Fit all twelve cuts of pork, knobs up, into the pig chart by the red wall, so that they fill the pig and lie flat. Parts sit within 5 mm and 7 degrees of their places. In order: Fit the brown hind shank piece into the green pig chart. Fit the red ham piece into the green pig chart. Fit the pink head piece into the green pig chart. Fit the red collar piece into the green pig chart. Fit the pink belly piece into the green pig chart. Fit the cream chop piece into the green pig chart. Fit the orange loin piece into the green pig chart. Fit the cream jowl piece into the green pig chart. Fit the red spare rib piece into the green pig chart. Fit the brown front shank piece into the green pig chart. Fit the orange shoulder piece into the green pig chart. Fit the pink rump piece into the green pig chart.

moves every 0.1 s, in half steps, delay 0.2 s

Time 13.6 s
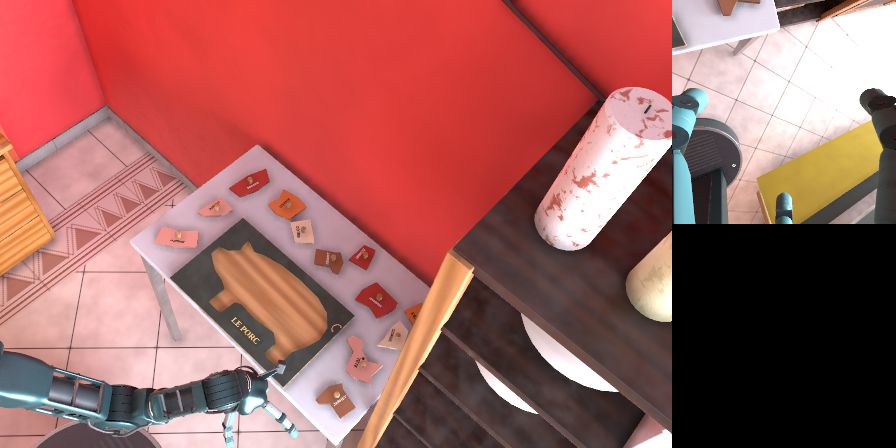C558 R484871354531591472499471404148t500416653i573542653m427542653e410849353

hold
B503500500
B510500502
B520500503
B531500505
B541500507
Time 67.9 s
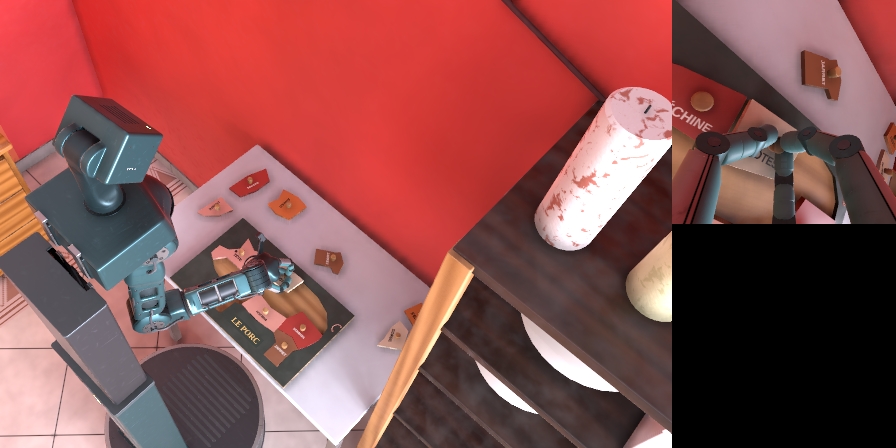C558 R494916468556577531575468442008t500484652i505503647m487508651e414865415

R501512498503500499500i499499500m510491494
R502512501m510491494
R500510504m510491494
R499506508m510491493
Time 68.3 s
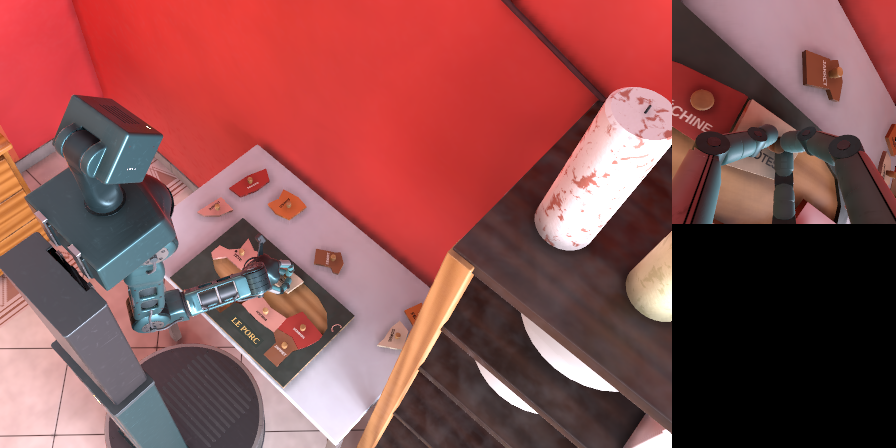C558 R494918468557576533575469442008t500484652i505503647m487508651e413865415

R500508506m510491493
R499508502m510491493
Rm510491494
Rm510491494
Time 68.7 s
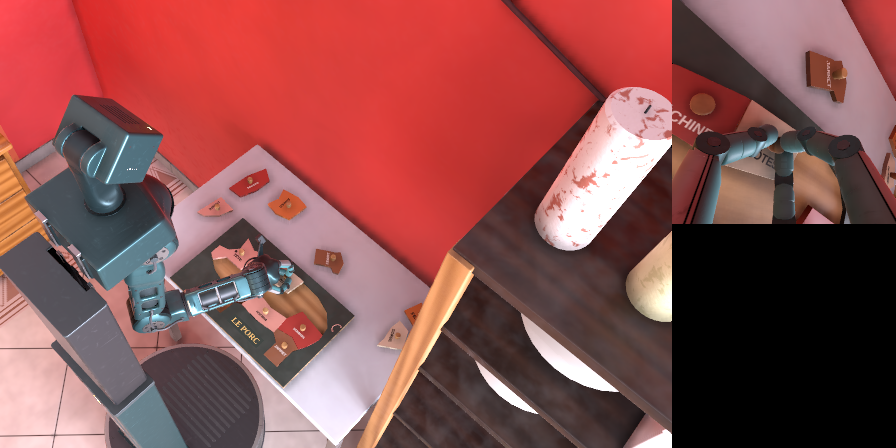C558 R494920469557576533575469442008t500484652i505503647m487508651e414865415

Rt500508496i502500500m508492495
Rt500507497i503501502m506493496
Rt500506498i502500501m505494497
Rt500502499i500499500m502498499
R502498501t500499500m499500500
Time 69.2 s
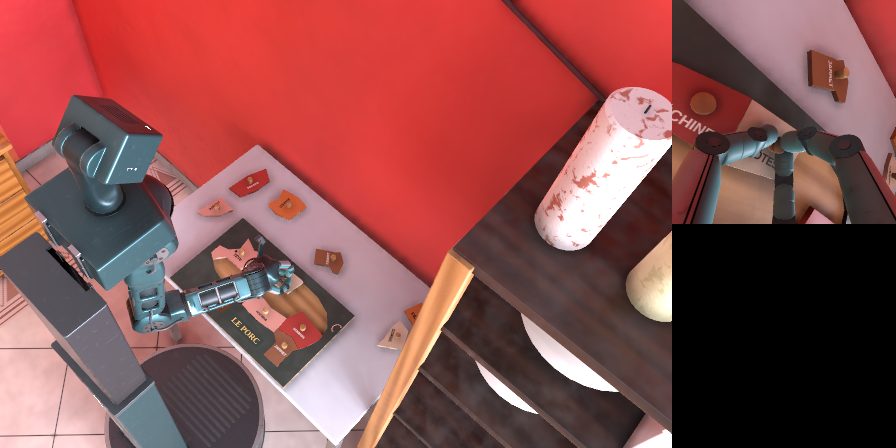C558 R494920469557576533575469442008t500484652i505503647m486508651e414865415

Rt500499500i500500499
R502496501t500498500i501501500m499501500
R502484501t500498499i502501500m498501499
R504472500t500494500i508504502m495503500
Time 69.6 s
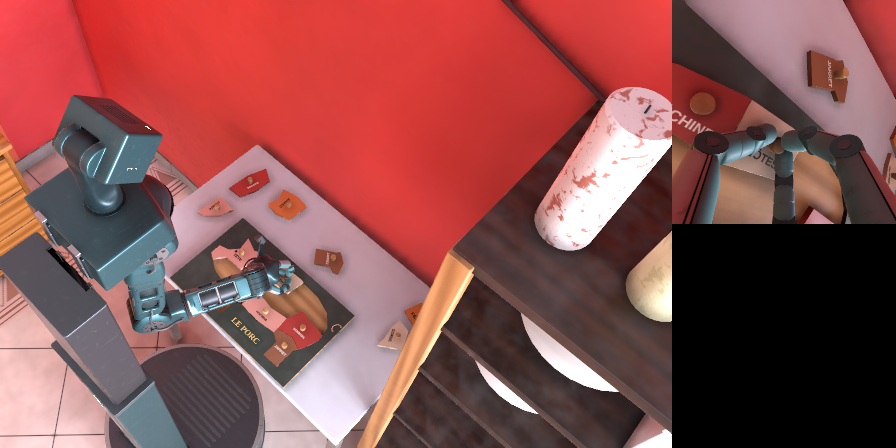C558 R494920469557576533575469442011t500483652i506503647m485509652e414865415

R515464495500504500500t500489500i515509503m490506500
R531460492500508500500t500484501i521512504m486508501
R554464488500514500500t500486501i519511504m488507501
R575470484499518497500
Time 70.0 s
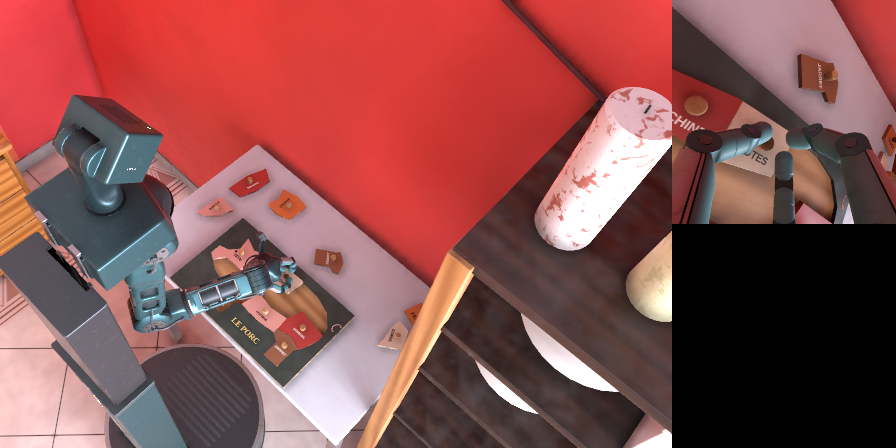C558 R495916469557576533575469442019t500479652i510506648m482510651e414865416

R590476479499522497500
R597476475499524497500i503502500m498501500
R602476475501526498500
R601478477501526498500
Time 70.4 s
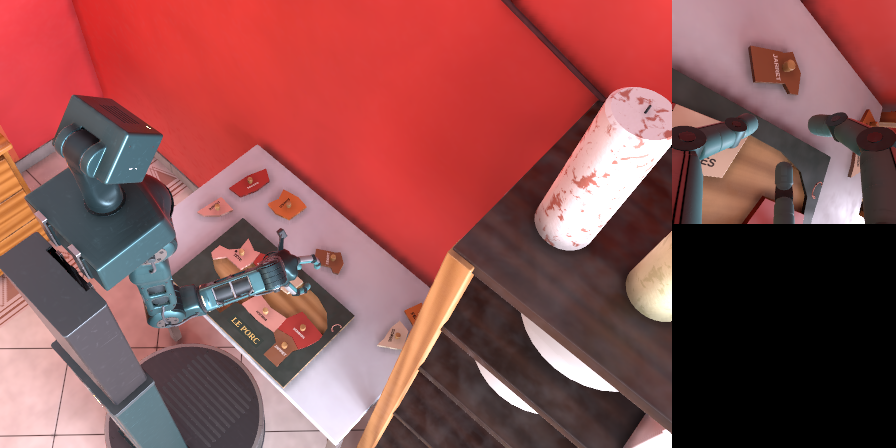C558 R508908465561575526568468434055t500463653i530517652m469518652e424866419

R601478477500526496500
R599478476500526496500
R599476476499526497500
R601476477499526497500
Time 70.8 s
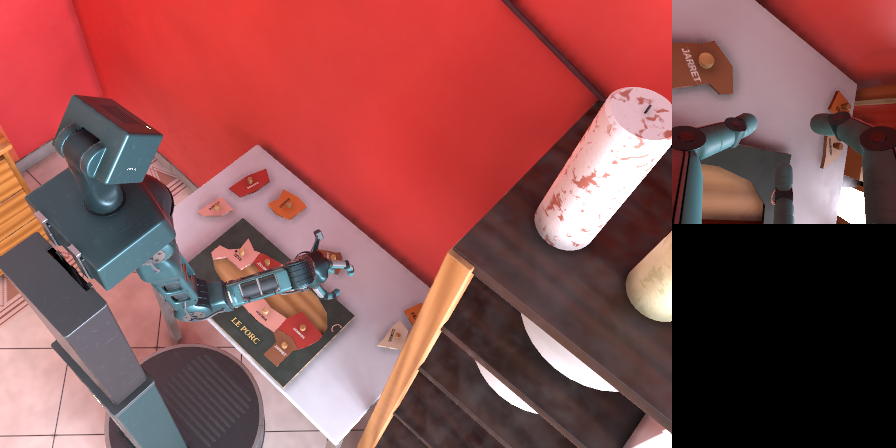C558 R532903459566574513552467421057t500463653i532518652m468519652e440865423

R602478475499526497500
R602478475499526497500
R599476476500524496500
R597476477501524496500
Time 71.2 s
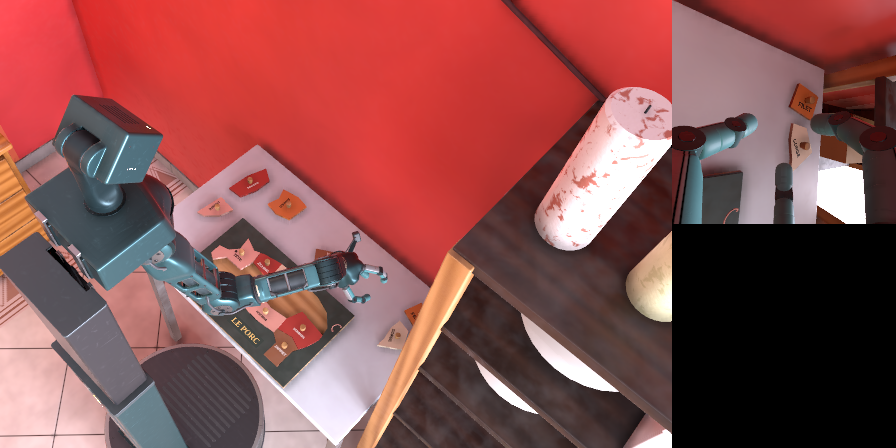C558 R554898453569573499535466413058t500463653i532519652m468519652e457860426

R587480480501522498500
R573484483499518497500
R552488488499514497500
R531492492501508498500
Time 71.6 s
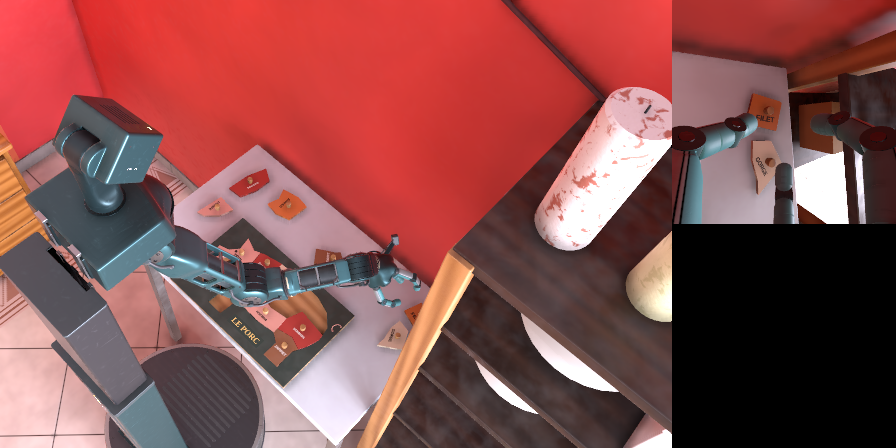C558 R573894448569572488520465408058t500463653i532519652m468519652e474851428

R514496497
hold
R499500502500500500500
hold
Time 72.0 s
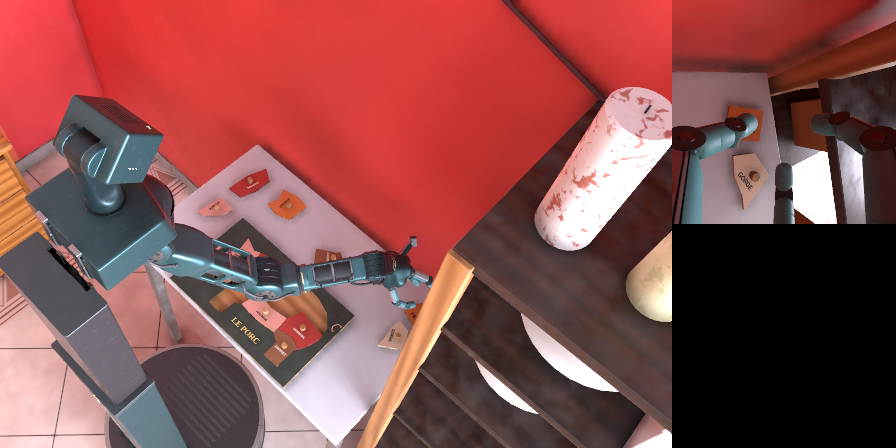C558 R583892445568571482512465407058t500463653i532519652m468519652e480845429

hold
R500508500e500510500
R498524499e500526500
R498540499e500538500
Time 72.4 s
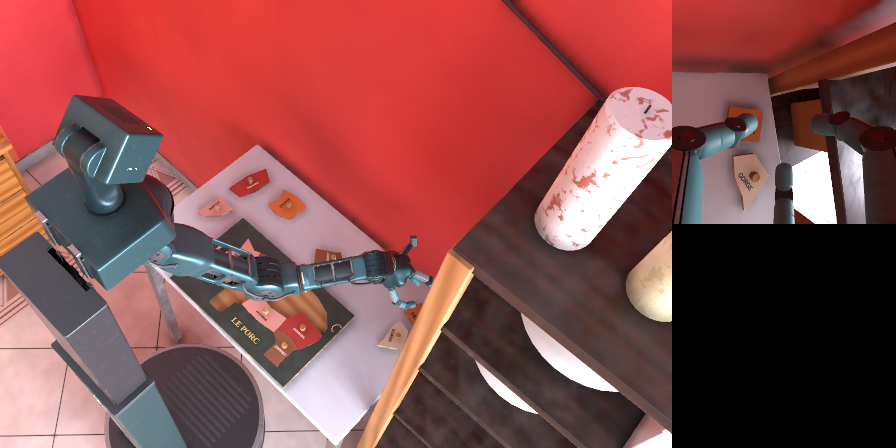C558 R583892445568571482512465407058t500463653i532519652m468519652e480845429

R500550500e500542500
R500552500e500542500
R500546500e500540500
R500538500e500540500
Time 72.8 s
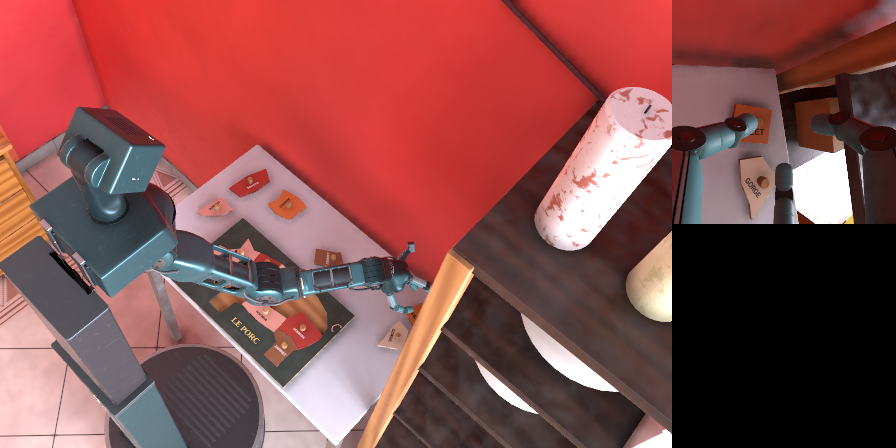C558 R583900445568571482512465407058t500463653i532519652m468519652e480852429

R500538500e500540500
R500534500e500540500
R500522500e500536500
hold
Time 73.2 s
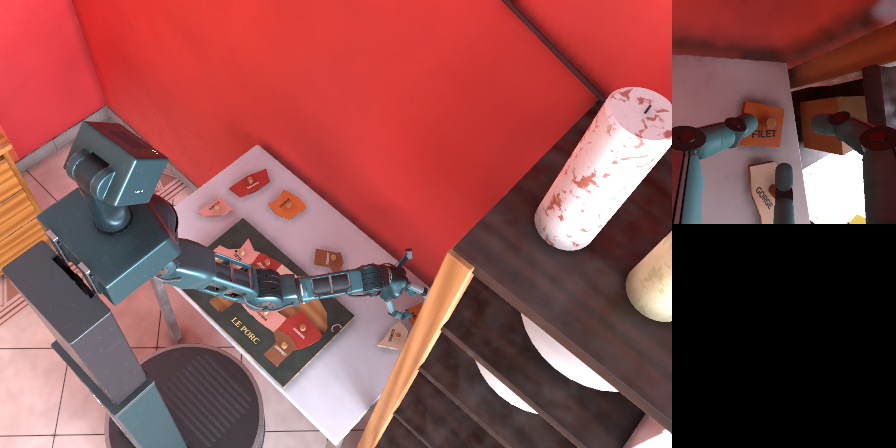C558 R583909445568571482512465407058t500463653i532519652m468519652e480861429

hold
hold
hold
hold
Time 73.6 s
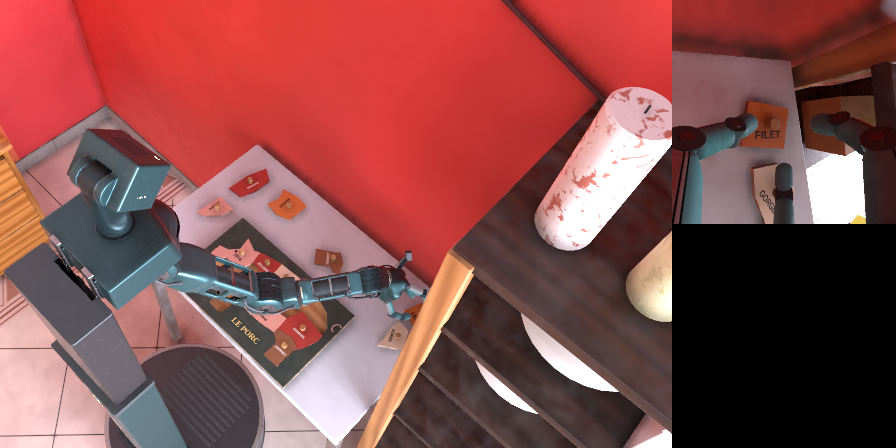C558 R583912445568571482512465407058t500463653i532519652m468519652e480866429

R519520496t500507499i495497500m505497500
R535536492t500512499i491495500m510494500
R538540491t500513500i490494500m510494500
R529536492t500512500i490494500m510494500
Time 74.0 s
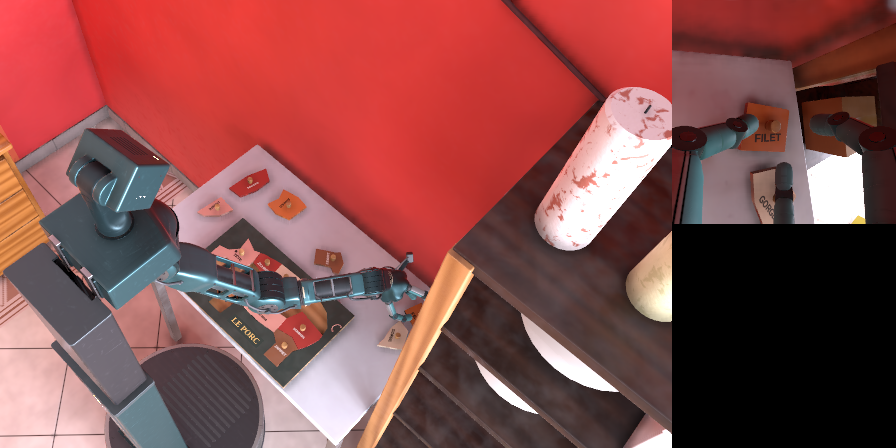C558 R585914445568571482512465407052t500466653i530517652m470517652e482864429

R515528493t500512500i490494500m511494500
R503518497t500505500i490494500m509495500
R500510500t500505500i495497500m505497500
R500504500t500501499i499499499m501499499
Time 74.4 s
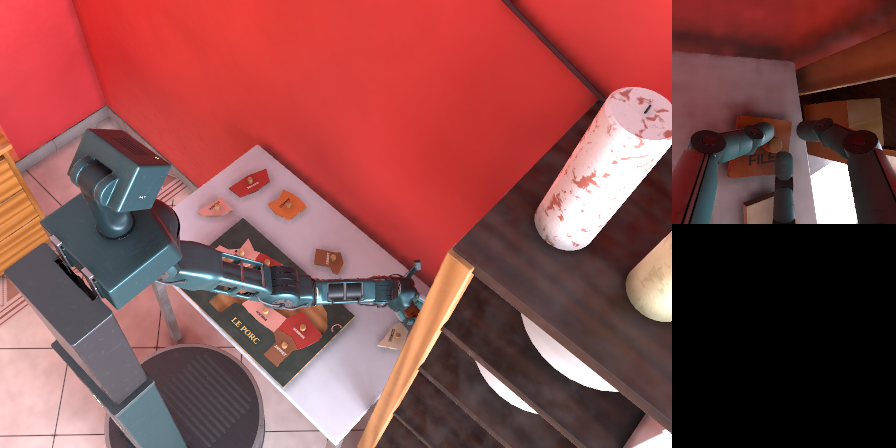C558 R591921443568571482512465407027t500480653i520511653m481511653e490856429

R500502500t500505498i496498497m505497497
Rt500509496i491495495m511494494
Rt500511495i488493493m513492492
Ri491495495m513493493
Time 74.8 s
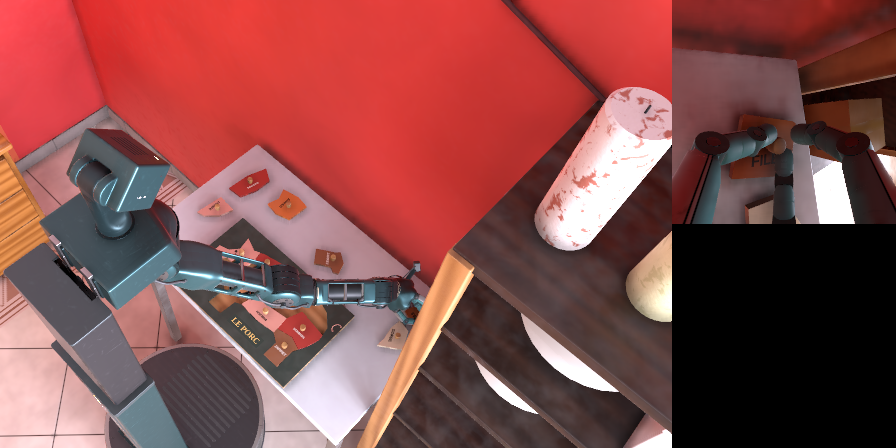C558 R591922443568571482512465407017t500483652i514508652m485509652e491855429

R499496502
R497480501i499499500
R493462502
R478454502500498500500t500510495
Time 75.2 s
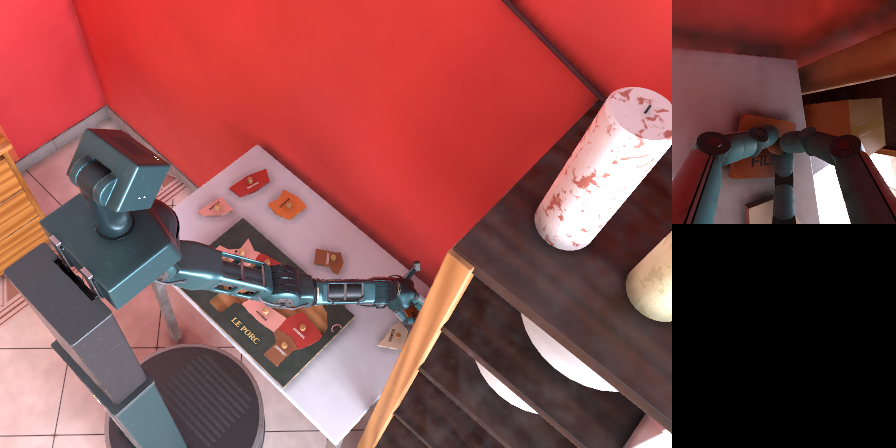C558 R590922443568571482512465407007t500485652i504502646m486508651e491855429

R459456506500496500500
R437466508498494499500
R421478510498494499500
R408490512500492500500
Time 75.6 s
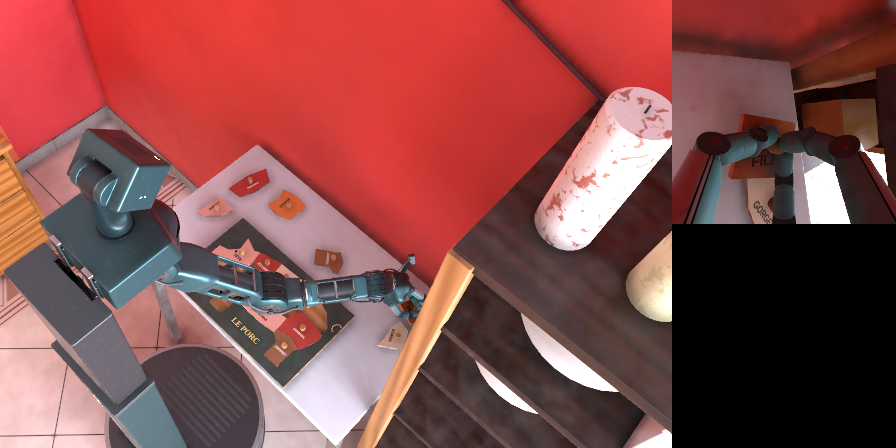C558 R584912444569571484514465407007t500485652i504503647m486508651e483863428

R401496513500492500500
R396500514500490500500
R398500515500490500500
R398500515500490500500
